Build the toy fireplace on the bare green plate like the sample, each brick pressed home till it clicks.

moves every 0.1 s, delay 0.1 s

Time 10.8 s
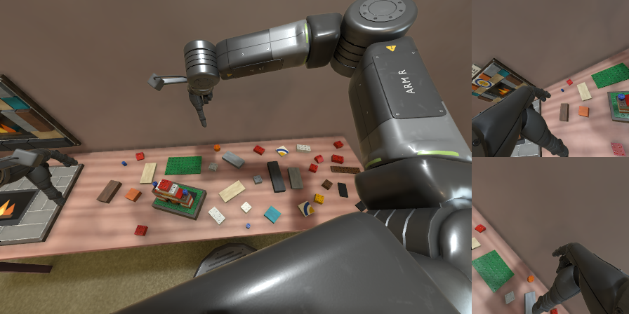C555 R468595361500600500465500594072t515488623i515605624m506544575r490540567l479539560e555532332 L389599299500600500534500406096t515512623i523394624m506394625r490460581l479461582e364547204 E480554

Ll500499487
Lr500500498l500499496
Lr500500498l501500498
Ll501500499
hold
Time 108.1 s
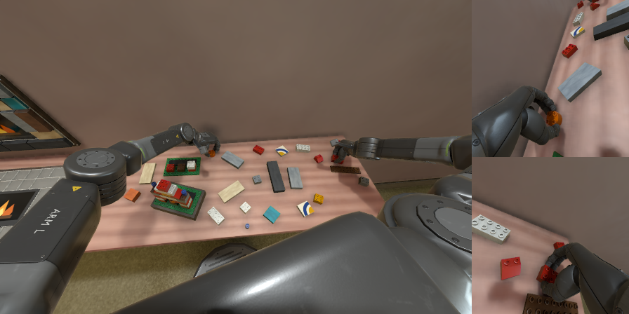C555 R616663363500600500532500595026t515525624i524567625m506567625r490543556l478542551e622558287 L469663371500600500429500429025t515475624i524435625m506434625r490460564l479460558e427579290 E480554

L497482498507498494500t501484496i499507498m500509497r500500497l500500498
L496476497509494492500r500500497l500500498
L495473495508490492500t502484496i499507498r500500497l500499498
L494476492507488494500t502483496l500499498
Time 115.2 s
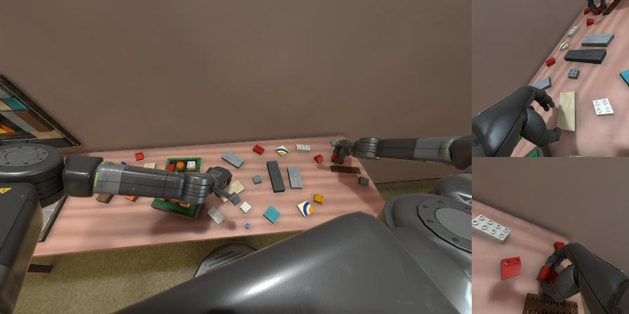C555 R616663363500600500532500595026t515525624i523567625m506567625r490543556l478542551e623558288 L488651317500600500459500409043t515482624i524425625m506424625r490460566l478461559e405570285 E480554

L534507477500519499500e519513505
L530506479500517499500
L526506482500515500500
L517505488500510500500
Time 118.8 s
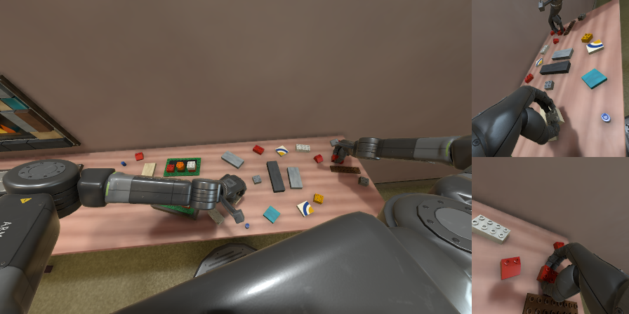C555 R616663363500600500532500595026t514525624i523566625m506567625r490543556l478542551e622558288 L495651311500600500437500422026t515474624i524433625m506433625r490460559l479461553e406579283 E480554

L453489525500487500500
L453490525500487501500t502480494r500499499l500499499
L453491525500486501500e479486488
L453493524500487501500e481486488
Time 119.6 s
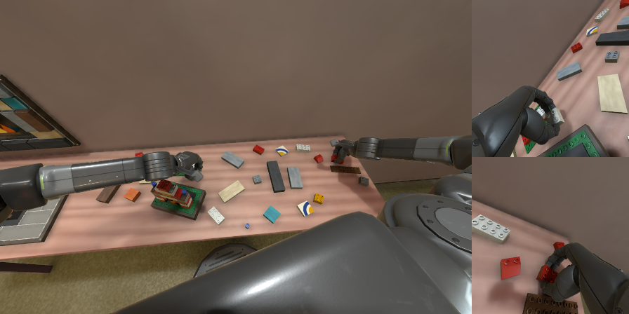C555 R616663363500600500532500595026t516526624i523567625m506567625r490543556l478542551e623558288 L456645332499600499472499404026t515474624i524433625m506433625r490458556l478458551e386568271 E480554

L453500525501486501500e492496492
L453502524501487501500
L456506522500488500500
L461509520500489500500
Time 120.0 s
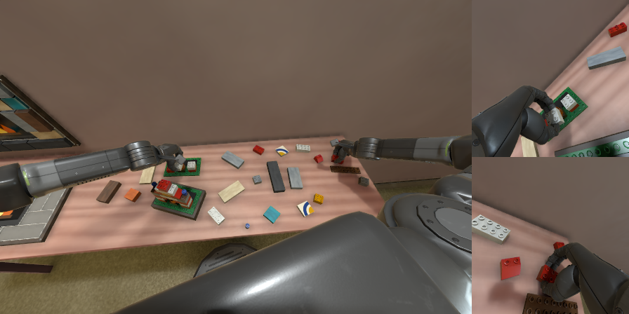C555 R616663363500600500532500595026t516526624i523567625m506567625r490543556l478542551e623558288 L436646343499600499491499400026t515474624i524433625m506433625r490458556l478458551e382566267 E480554

Rt500520494 L471512515501492501500
L481515509501494501500
L491515504
L496513501
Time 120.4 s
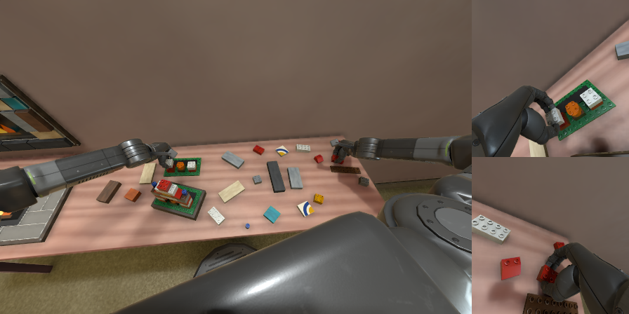C555 R616663363500600500532500595026t515526624i523567625m506567625r490543556l478542551e623558288 L425651348498600499502499400026t515474624i524433625m506433625r490458556l478458551e383569267 E480554

L499508499
hold
hold
hold
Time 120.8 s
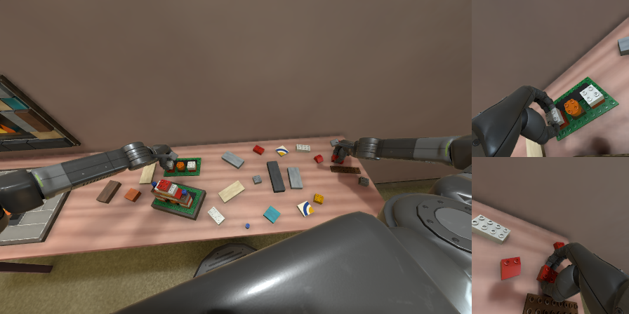C555 R616663363500600500532500595026t515526624i523567625m506567625r490543556l478542551e623558288 L425654349498600499502499400026t515474624i524433625m506433625r490458556l478458551e384571267 E480554

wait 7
L500500498500500498500
L499502498
L499503499501500499500
L499503499e500500500
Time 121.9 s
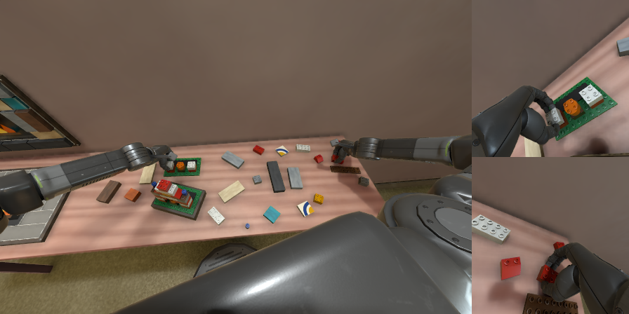C555 R616663363500600500532500595026t515526624i523567625m506567625r490543556l478542551e623558288 L425655348500600499502499400026t515474624i524433625m506433625r490458556l478458551e383572267 E480554

L500504499
L500504500
L500507499
L499510499
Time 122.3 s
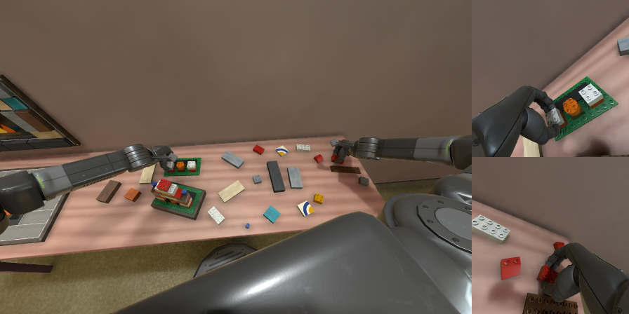C555 R616663364500600500532500595026t515526624i523567625m506567625r490543556l478542551e623558288 L425656349500600500502500400026t515474624i524433625m506433625r490458556l478458551e383572267 E480554

L499510498
L499510498
hold
hold
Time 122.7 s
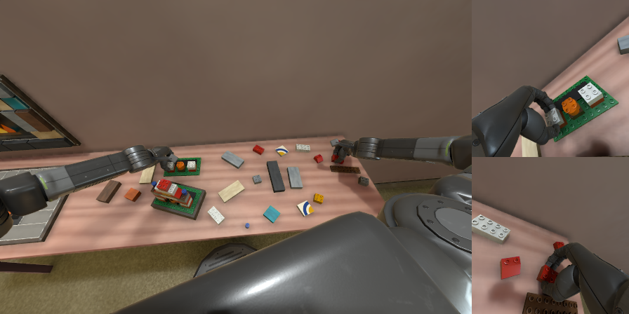C555 R616663364500600500532500595026t515526624i523567625m506567625r490543556l478542551e623558288 L425657349500600501502501400026t515475624i524434625m506434624r490458556l478458551e384573267 E480554

hold
R498490500 L499503498t501489498i499505499m500505499
R496482500 L499498498t500499500i500500501m500501500
R489477499 L499498498t500501500i500499500m500499500
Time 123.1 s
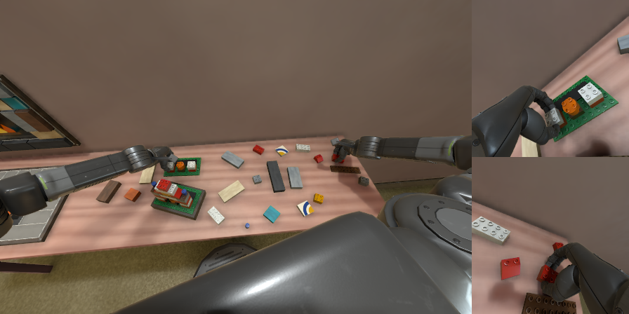C555 R616661364500600500532500595026t515526624i523567625m506567625r490543556l478542551e623557287 L425657349500600500502500400027t515475624i524433625m506433625r490458556l478458551e384573267 E480554

R479476498500499501500 L500497498t500501500i500499500m500499500
R465478496500498501500 L502491498500501499500t500501500i500498500m500498500
R453482495500497500500 L505484498500502499500t500502500i500497500m500497500
R445485495500497500500 L513478496500504500500t500506500i500494500m500494500r500500503l500502503
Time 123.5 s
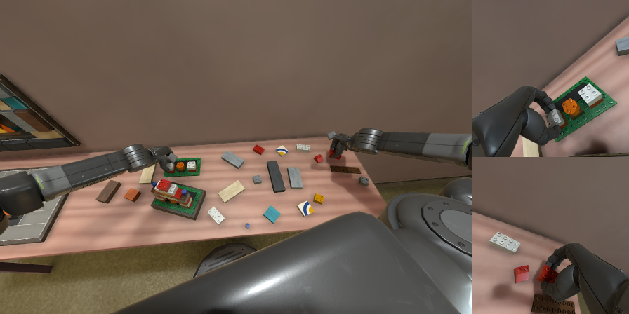C555 R605652362499600500530500595026t515526624i523567625m506567625r490543556l478542551e625555282 L426655348501600500501500400032t515477624i524431625m506431625r490458556l478458551e383572267 E480554

R442488496500497500500 L523476491500507500500t500505500m500494500r500501503l500501503e499484504
R442490496500497500500 L534474486500510500500t500503500r500502507l501502506
R443492495500497500500 L541475481500513500500i500498500r500500504l501501504
R441492494500497500500 L545475477500515500500r500500504l500500503
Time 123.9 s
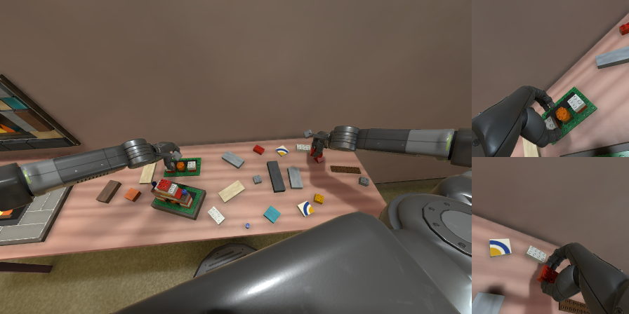C555 R581647361500600500526500597026t515526624i523567625m506567625r490543556l478542551e623557287 L437645344501600500490500400042t515482624i524425625m506425625r490459561l478460556e383566267 E480554

R441493494500497500500e482506531 L544478474500515500500l500500502
R441494494500496500500e477507534 L542481470500516500500r500500502
R443495495500496500500e476507533 L539485467499516500500r500500502
R441496494499497500500e471509535 L537490463499516499500l501500501
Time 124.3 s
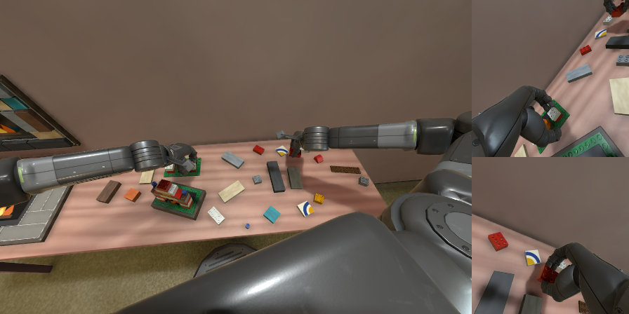C555 R557645359500600501521500598026t515526624i523567625m506567625r490543556l478542551e616560300 L456637333500600500468500405043t515483624i524424625m506425625r490459564l478460558e384562269 E480554

R443495495500497500500e467507535 L534496462500515499500r500501501
R442496494500497500500e463509534 L531506459500515500500r500501501
R442496494500497500500e460510532 L528514457500516500500l500501501
R443497494500497500500e458510529 L524521456500515500500
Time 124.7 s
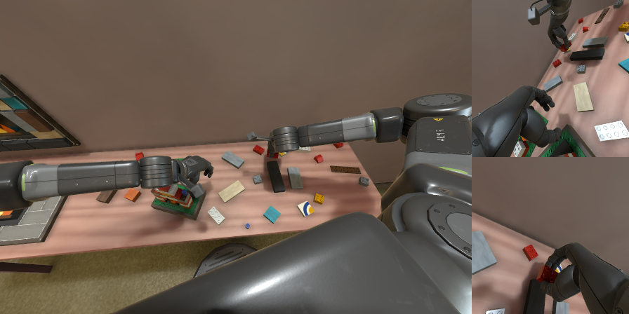C555 R532644357500600500517500599026t515526624i523567625m506567625r490543556l478542551e602563315 L470637317500600500447500415043t515483624i524424625m506425625r490460566l479460559e385563271 E480554

R443497495500497500500e455508527 L521527456500514499500
R443497495500497500500 L516529462499511499500
R442496495500496501500 L511529470499509500500
R441497494500496501500 L507525481500506500500e505518498
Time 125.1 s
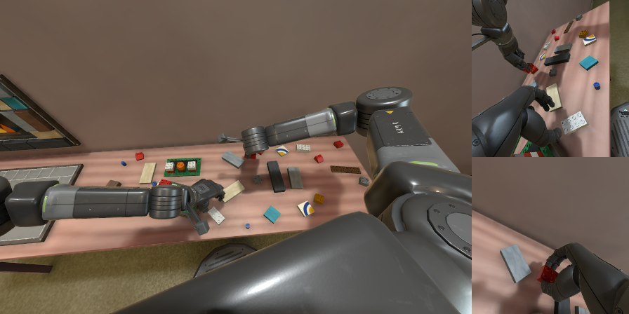C555 R508643355500600500512500599026t515526624i523567625m506567625r490543556l478542551e583567326 L479648300500600499432500426043t515483624i524424625m506425625r490460566l478461560e387572270 E480554

R443498494500497500500 L503519490
R442498494501497500500 L501511496
R443498494500497500500 L500506498500500500500
R443498494500497500500
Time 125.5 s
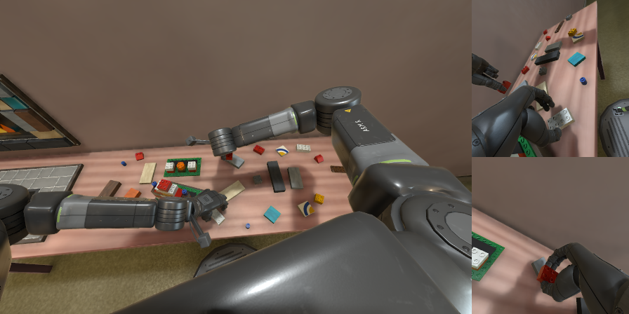C555 R484642353500600500507500600026t515526624i523567625m506567625r490543556l478542551e561571332 L480656296500600499430500429043t515483624i524424625m506425625r490460566l478461560e389579269 E480554

R443499495500497500500
R443500495501497501500 L500499499
R444500495501497501500
R443501494500496500500
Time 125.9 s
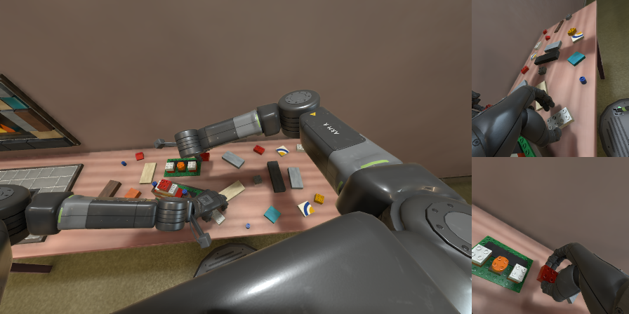C555 R460643351500600500503500600026t515526624i523567625m506567625r490543556l478542551e538573332 L480656296500600499430500429043t515483624i524424625m506425625r490460566l478461560e390579269 E480554

R444502494500496500500
R445503495501497501500e451512477
R449505495501497501500e454517473
R461508496e463513475
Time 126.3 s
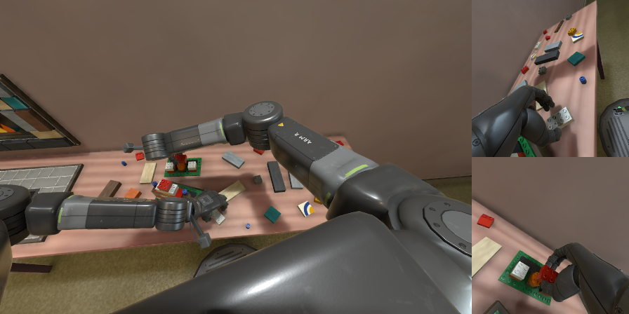C555 R436644349500600500498500600026t515526624i523567625m506567625r490543556l478542551e516576324 L480656296500600499430500429043t515483624i524424625m506425625r490460566l478461560e390579269 E480554

R474509497e473508480
R487509499501499501500
R496508500
R501505501
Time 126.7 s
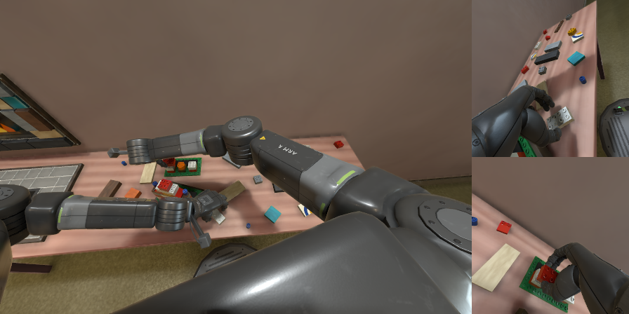C555 R426648348500600500496500600026t515526624i523567625m506567625r490543556l478542551e504580316 L480656296500600500430500429043t515483624i524424625m506425625r490460566l478461560e390579269 E480554

R502502500
hold
hold
hold
hold
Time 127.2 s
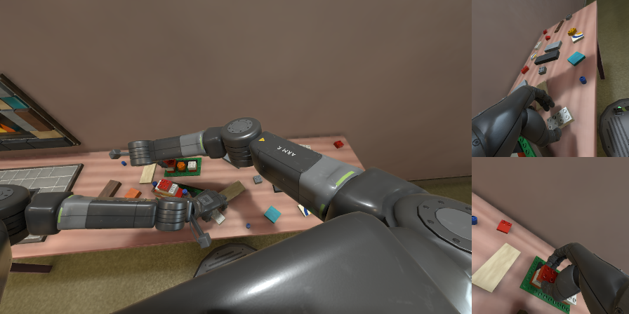C555 R426649348499600500496500600026t515526624i523567625m506567625r490543556l478542551e504580315 L480656296500600500430500429043t515483624i524424625m506425625r490460566l478461560e390579269 E480554

hold
hold
R503499500 L502499500
L503499500
R503499500
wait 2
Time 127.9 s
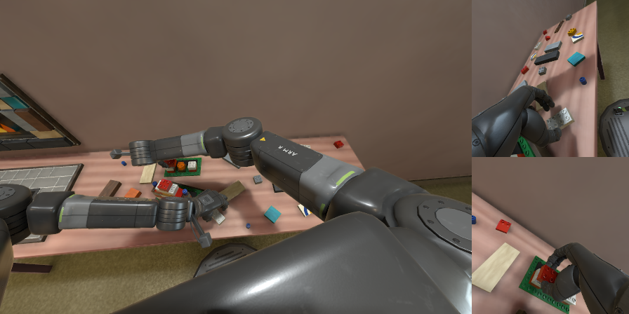C555 R426650348499600500496500600026t515526624i523567625m506567625r490543556l478542551e504580316 L481656296500600499430500429043t515483624i524424625m506425625r490460566l478461560e390579270 E480554

hold
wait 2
R501500499 L501502500
R502501498 L501506500501501500500
R502502498 L501510499
